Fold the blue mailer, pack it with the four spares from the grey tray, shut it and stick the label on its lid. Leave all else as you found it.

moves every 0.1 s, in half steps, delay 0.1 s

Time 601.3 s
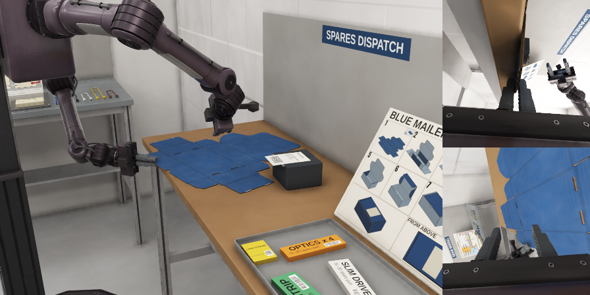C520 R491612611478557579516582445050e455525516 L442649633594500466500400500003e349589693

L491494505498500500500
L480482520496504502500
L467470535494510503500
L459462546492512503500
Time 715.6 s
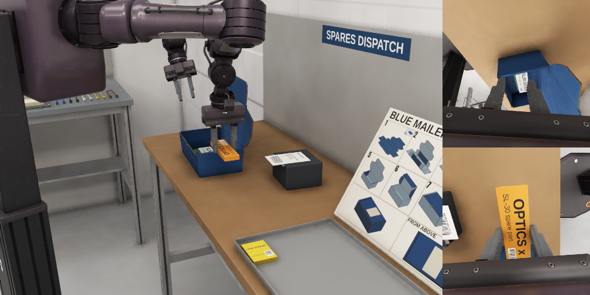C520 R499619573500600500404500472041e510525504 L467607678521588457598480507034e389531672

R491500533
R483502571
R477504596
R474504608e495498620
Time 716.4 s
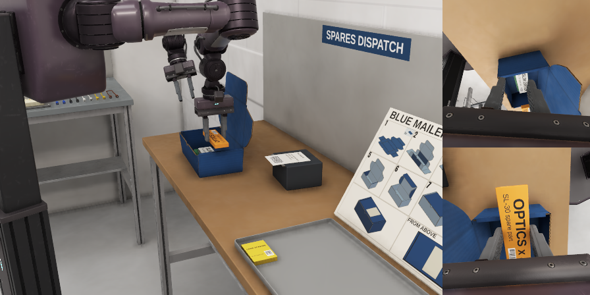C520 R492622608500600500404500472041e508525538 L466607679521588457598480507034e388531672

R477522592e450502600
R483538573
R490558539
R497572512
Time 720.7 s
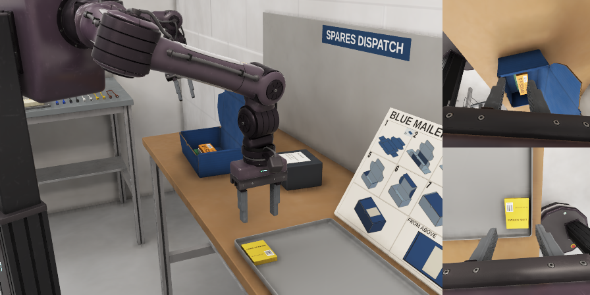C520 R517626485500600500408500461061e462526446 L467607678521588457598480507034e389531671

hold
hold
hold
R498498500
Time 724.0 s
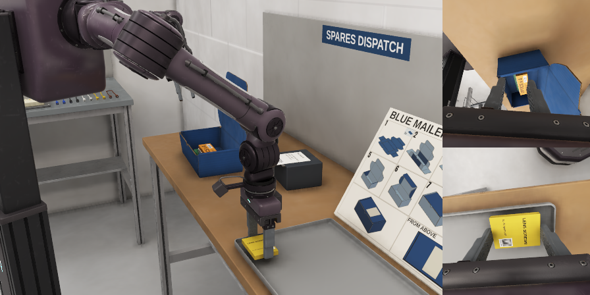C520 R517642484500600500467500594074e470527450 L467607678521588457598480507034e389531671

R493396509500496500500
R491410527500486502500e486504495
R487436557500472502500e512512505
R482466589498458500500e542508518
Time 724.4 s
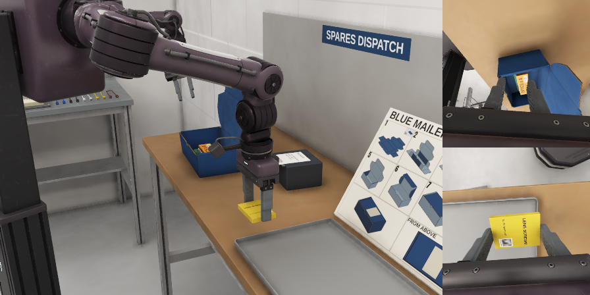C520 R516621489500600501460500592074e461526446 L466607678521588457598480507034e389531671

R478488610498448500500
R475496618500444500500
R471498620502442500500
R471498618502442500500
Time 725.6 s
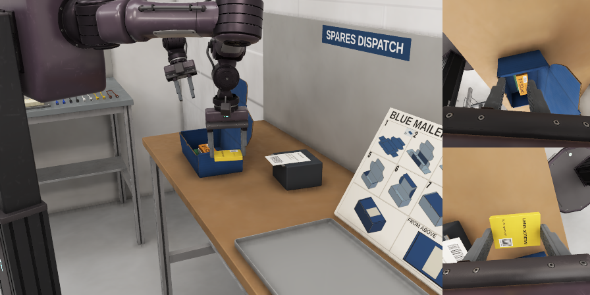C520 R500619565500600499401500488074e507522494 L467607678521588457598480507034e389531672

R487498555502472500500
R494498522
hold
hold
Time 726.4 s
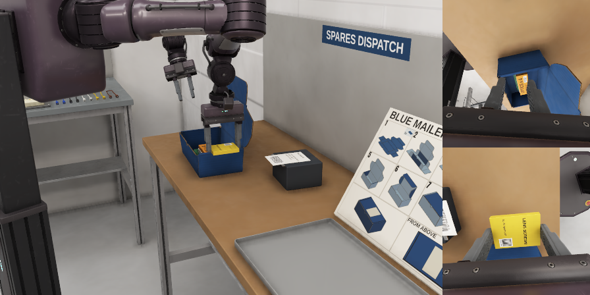C520 R498619575500600500404500472074e510522508 L467607678521588457598480507034e389531672

L492498497500498500500 B500502497
R500498500500498500500 L490498497 B501503495
R500498502500498500500 L488498497500498500500 B501504493
R502498504500496500500 L486500499500496500500 B501505492
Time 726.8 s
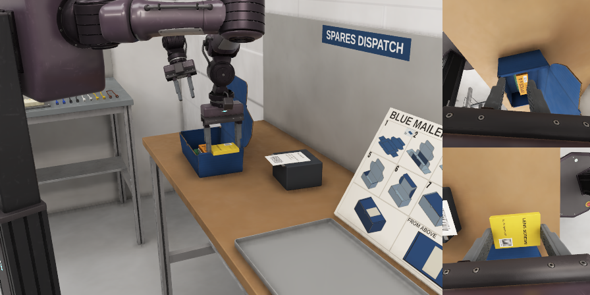C520 R498619575500600500404500472074e510522507 L467607678521588457598480507034e388531673

R502498504500496500500 L484500499500496500500 B501507490
R500498504500496500500 L482498496500496500500 B502508488
R501498506500494500500 L480498498500494500500 B502509486
R503498506500494500500 L478498498500492500500 B502510485
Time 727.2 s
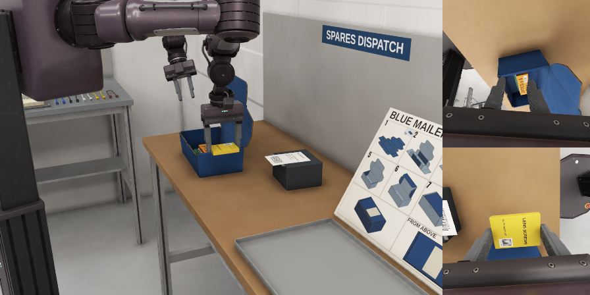C520 R498619575500600500404500472074e507522507 L466607678520588457598481507034e386532677

R503498506500494500500 L478498498500494498500 B502511483
R501498508500492498500 L476498498500494498500 B503511481
R503500508500492498500 L474500498500492500500 B503512480
R505500509500492500500 L474498498500492500500 B503513480
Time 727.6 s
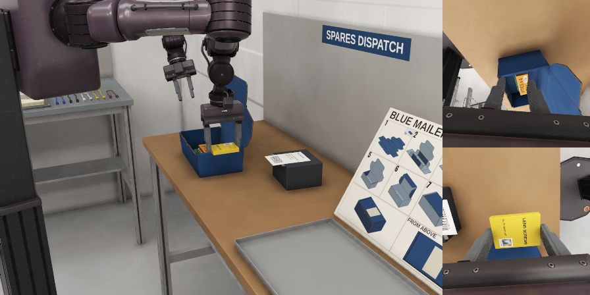C520 R498619575500600500404500471074e503522507 L466607678521588457598480507034e382533683

R503498508500492500500 L472498497500492500500 B503514479
R503498508500490500500e502494518 L470498497500490500500 B503514478
R503498508500490500500e502494516 L470498497500490500500 B503515477
R503498508500490500500e503496514 L470500497500490500500e467504505 B503515477
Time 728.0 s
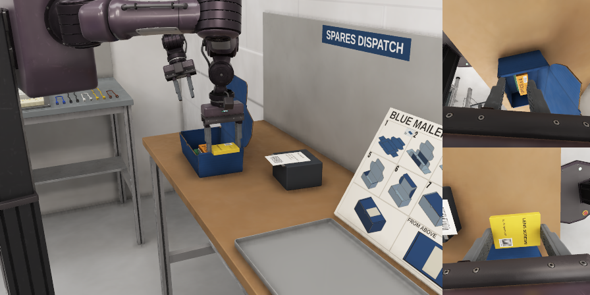C520 R499619575500600500404500471074e498521507 L466607678521588457598480507034e380534691

R503498508500490500500 L470498497500490500500 B503515476
R505498511500492500500 L472496497500492500500 B503515476
R505502507500492500500 L470502495498492500500 B503515476
R505498509502490500500 L472498497500490500500 B504515477
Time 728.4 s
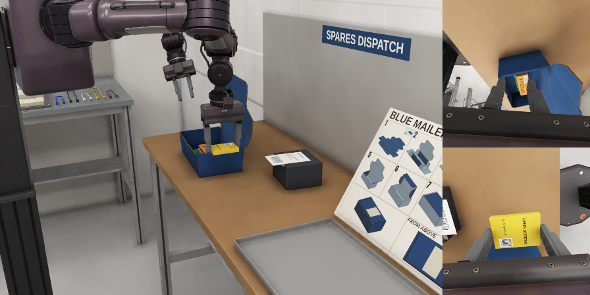C520 R498619575500600500404500472074e492521508 L466607678521588457598480507034e378534699

R503498508502490500500 L472498497500490500500 B504515477
R505498509500492500500 L472498497500492500500 B503514478
R505500509500492500500 L472498497500492500500 B503514478
R503498506500492498500 L472498497500492500500 B503513479
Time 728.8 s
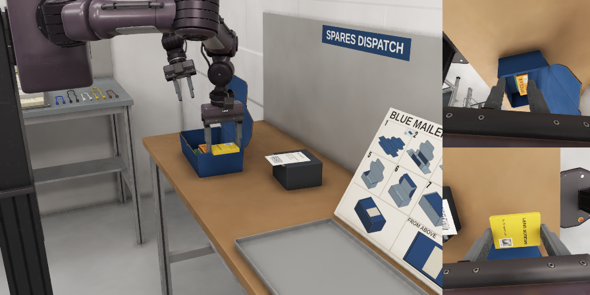C520 R498619575500600500404500471074e486521508 L466607678521588457598480507034e378534706

R503498506500492498500 L476498498500492500500 B502513480
R503498506500492500500 L478498498500492500500 B502512482
R501498506500494500500 L478498498500492500500 B503511482
R504498504500494500500 L478500496500494500500 B503510484
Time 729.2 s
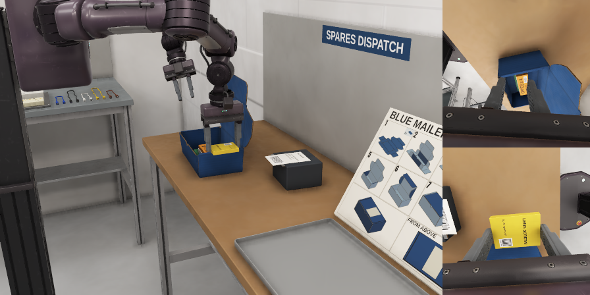C520 R498619575500600500404500471074e481520509 L466607678521588457598480507034e378533713

R504500504500494500500 L482500496500496500500 B502509486
R502500504500494500500 L484498497500494500500 B501508487
R500498502 L484496497 B501507488
R500498500502496500500 L486498497500496500500 B501506490
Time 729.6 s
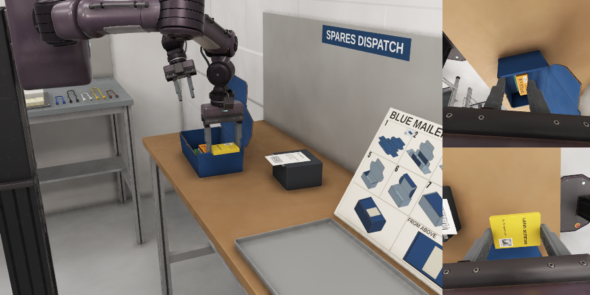C520 R498619575500600500404500471074e478520511 L466607678521588457598480507034e379533717

R500498500 L490498497 B501505493
R500500500500498500500 L492498497500498500500 B501504495
R500500500 B501503496
hold
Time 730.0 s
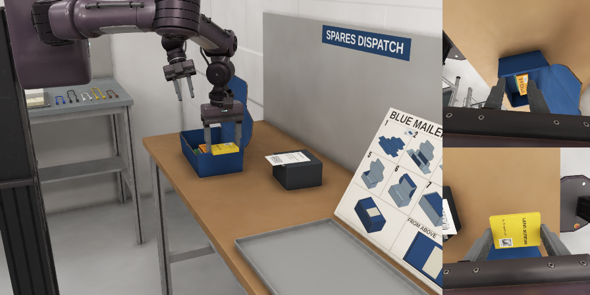C520 R498619576500600500404500471074e476520511 L466607678521588457598480507034e379532720

L496498498
hold
hold
hold
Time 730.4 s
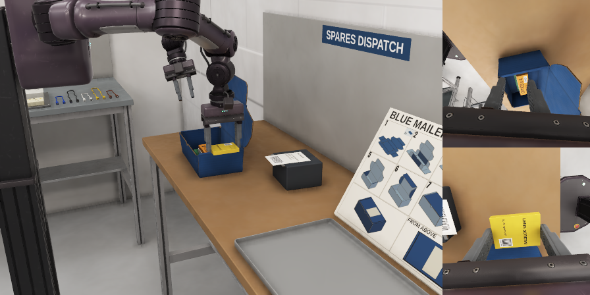C520 R498619575500600500404500472074e476520511 L466607678521588457598480507034e379532720

hold
R491500531 L521484514489504493500
R484502565 L543468532477508488500
R482504589 L557462539469506489500
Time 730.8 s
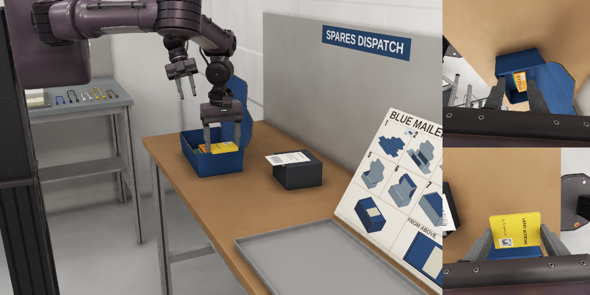C520 R497619580500600500404500472074e477521513 L469605680523584451597477506034e379532720

R481504601 L563464536462502494500
R478504604e513508600 L558470520457494508500
R476504602 L554476499456486520500e597508475
R477502600e498500606 L549480489457482526500e599494471
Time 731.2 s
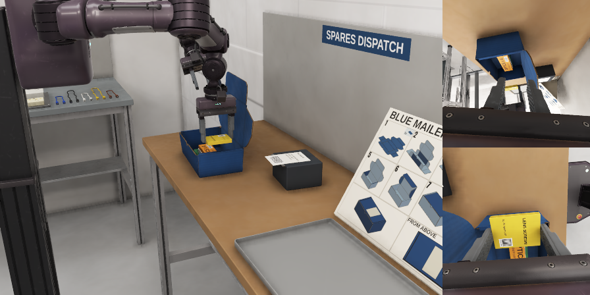C520 R493621603500600500404500472074e481523532 L483598687523566429597482514034e392535718

R477504598e490496608 L545480488461482527500e600488463
R482516587e483508597 L535484491470486521500e586490462
R483532571 L527488494476490516500e568488464
R488550541 L513492495487494509500e542494478
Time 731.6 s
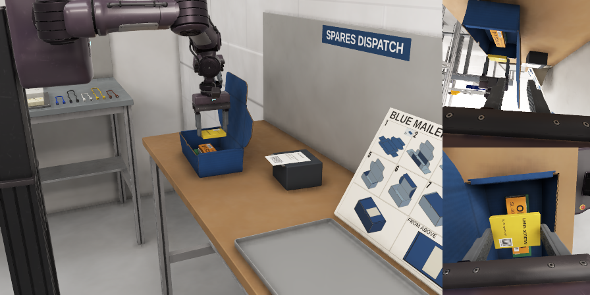C520 R489624624500600500404500472074e479523554 L493595686521549416596505527034e410533711

R495562514 Le519500488
R498556500502498498500
R498538496502498498514
R498520496500500500500
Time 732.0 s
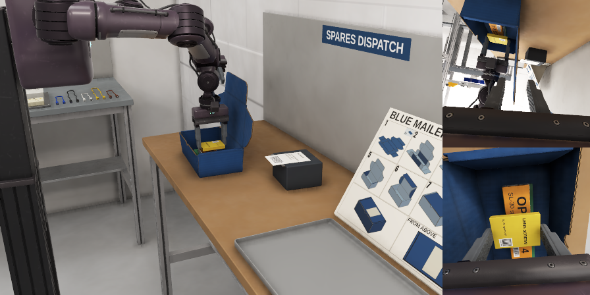C520 R488636628500600500404500471074e476531562 L494594686522547414595509529034e414532709

hold
hold
hold
hold
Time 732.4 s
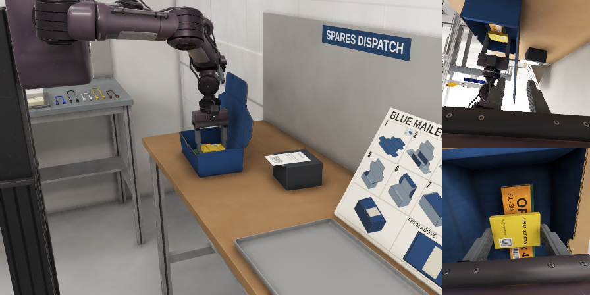C520 R488638628500600500404500471074e476533563 L494594686522547414595509529034e414532709

hold
hold
hold
hold
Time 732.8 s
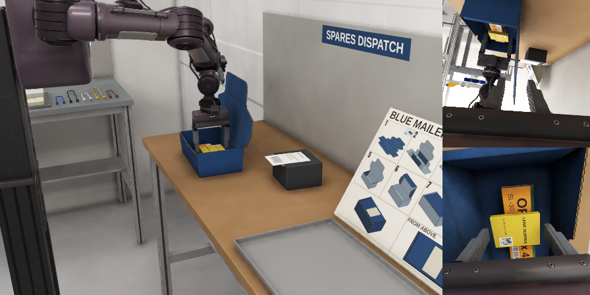C520 R488638628500600500404500471088e476533563 L494594686522547414595509529034e414532709

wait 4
R498492498
R498466498
R498438496502500500494
R502422482506500501500
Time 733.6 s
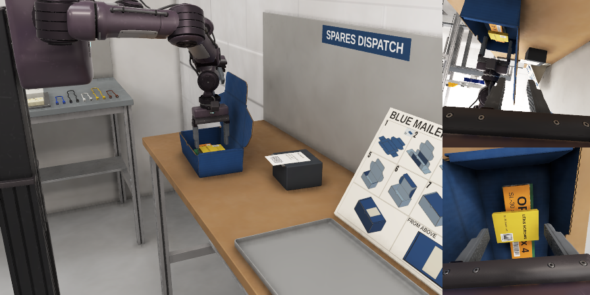C520 R488633628500600500404500471088e476531562 L494594686522547414595509529034e414532709

R507422465512500503476e518450433 L497498490
R518442433525500508500e521450383 L503502464e498510502
R525464406537500512464e511474336 L512506437e489522505
R528474390541500514500e491500316 L515510423e494530501
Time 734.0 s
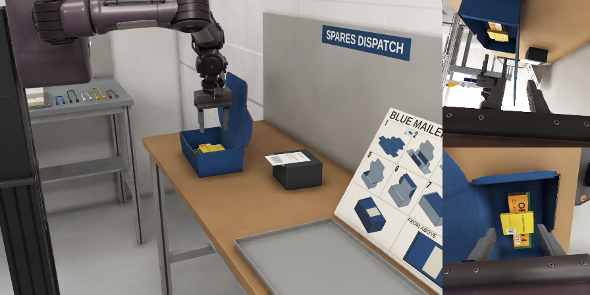C520 R491619618496599514404501471058e481521545 L495595682521547414595509529034e413533709

R531476388543500514475e468512326 L520508419e501530494
R530478392545500514500e448518344 L517512421
R535478403545500516490e447520377 L517512425
R555480431548500519500 L514512435
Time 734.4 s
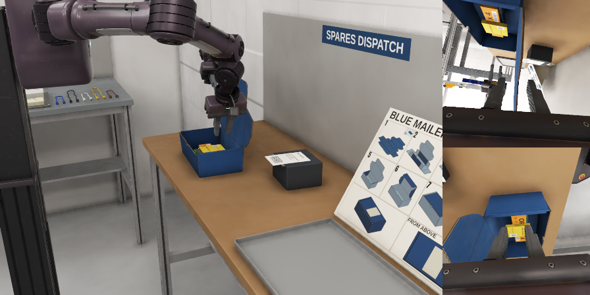C520 R499613594486588546404500472021e474522505 L500598664521547414595509529034e411540709

R576484459550502523500 L513510449500500500466
R590486482550502525500 L509504473
R594486501550502525500
R576490525538502520500
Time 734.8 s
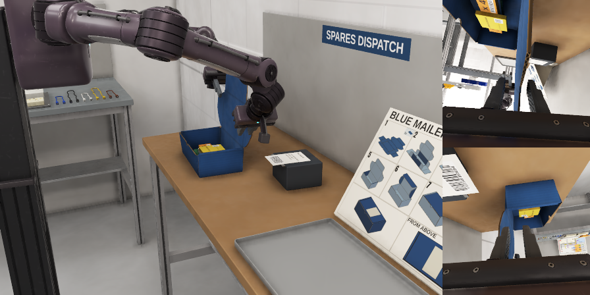C520 R516610586474561575404494471020e470529498 L503599655521547414595509529034e413544707

R553494553523502512500
R522496568512502505500
R493496570504502500522
R472496546 L494498499
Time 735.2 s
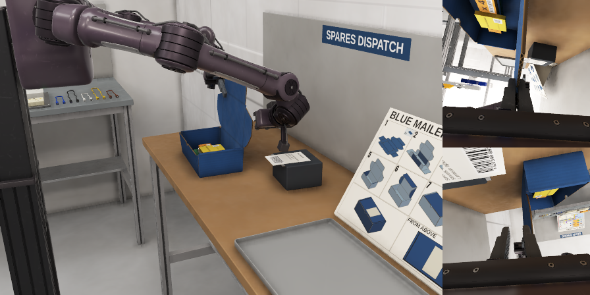C520 R527609597470546584405491471020e476538513 L503599655521547414595509529003e412544707

R454494516498500500529e492496477
R449494505e487494469
R451494513e490502479
R457494530502500500500e497506494
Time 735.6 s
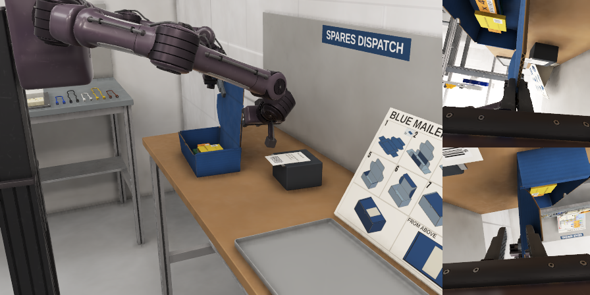C520 R518609602471547583405491471038e474537509 L502599655520547414596509527003e413544707

R464496541502500500480
R473496550
R483498553
R491498553
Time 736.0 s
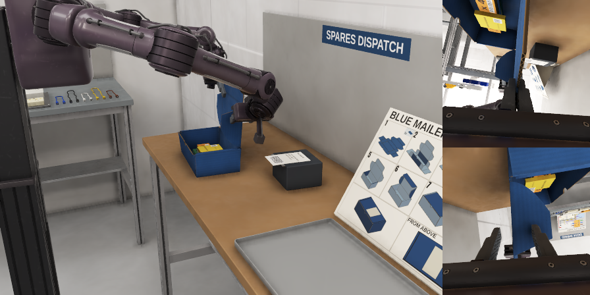C520 R512608611471547584405492471049e473539508 L502599656520547414596509527003e413543707

R497500550
R503500534500500500466
R501498514
R500498502
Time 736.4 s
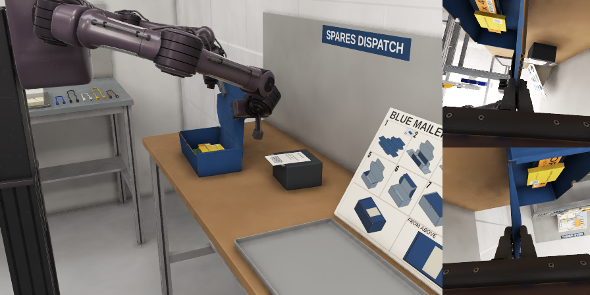C520 R512608620470546583405491471008e475541515 L502599656521547414595509529003e412544707

R498498500
hold
hold
L497498494500500500517
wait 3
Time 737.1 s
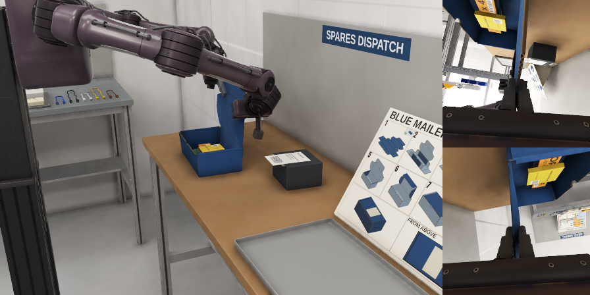C520 R512608620470546583405491470007e475541515 L502599656522547414595509529003e412544707

hold
hold
hold
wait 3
L496496504
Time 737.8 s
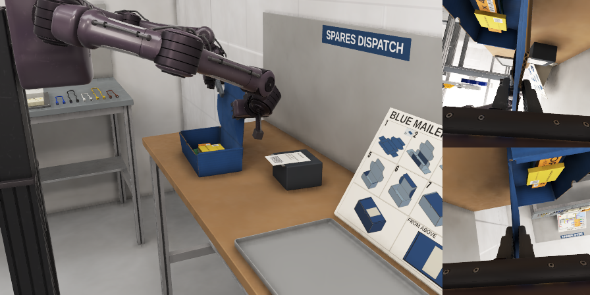C520 R512608620470546583405491470007e475541515 L502599655521547414595509529020e412544707

L489488527
L483478551
L482472567
L485478573
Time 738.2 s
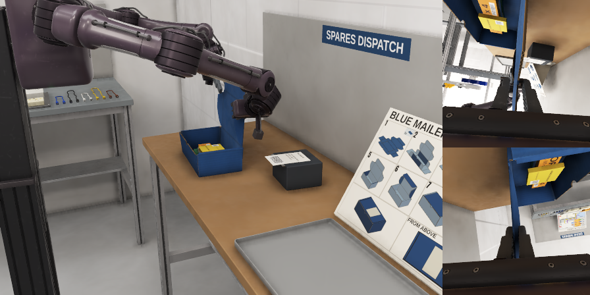C520 R512608620470546583405491470007e475541515 L500596663521547414595509529020e411542709

L499492572
L512508561
L517530536
L511550509
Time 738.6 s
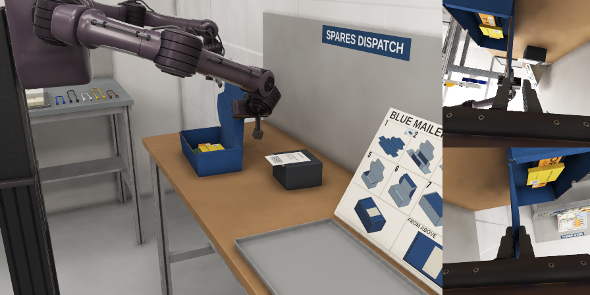C520 R512608620470546583405491470007e475541515 L501596679522547414595509529020e418535706

L501562488
L492556477500500500522
L473532469
L459506468500498500530
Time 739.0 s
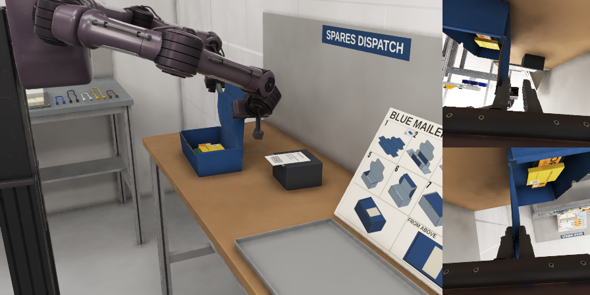C520 R512608620470546583405491470007e475541515 L502609677521546414596509528020e424539700

L460498460
L470498451
L485496446500502500500
L497496443500502500476
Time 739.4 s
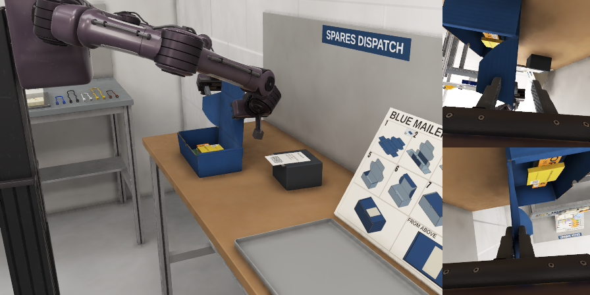C520 R511608620468546583405491469008e476540515 L495608669522547414595509529049e411545708

L509498443
L517498445
L523498450
L524498458
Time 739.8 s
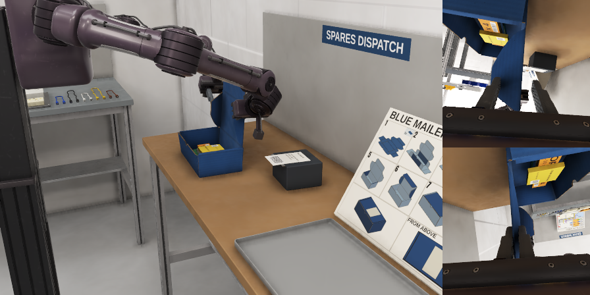C520 R512608620469546583405491470007e476541515 L498608658521547414596509528050e411548707

L514498475
hold
hold
L498498500500498500462
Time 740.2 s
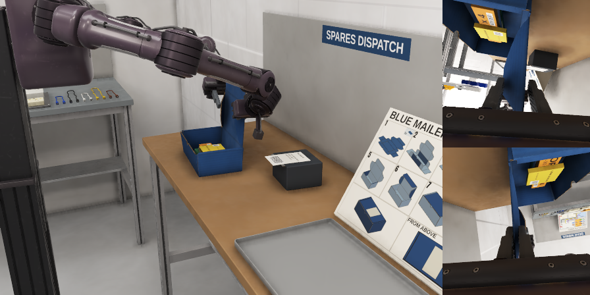C520 R512608620471546584405491471007e475541515 L501608654521547414596509528031e413549704

hold
hold
hold
R496498498500504496500 L496498498502498496500
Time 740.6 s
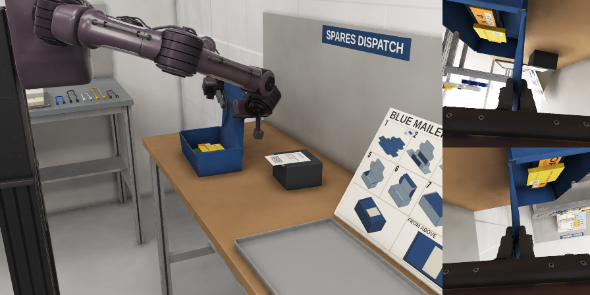C520 R512608620469546583405491470007e476541515 L501609654521546414596509528009e414549704

R486498495503502486500 L486498495505498486500
R475500492508502475500 L473498491508498475500
R463500488511502465500 L463500488511498465500
R457502486512502461500 L457502486512498459500
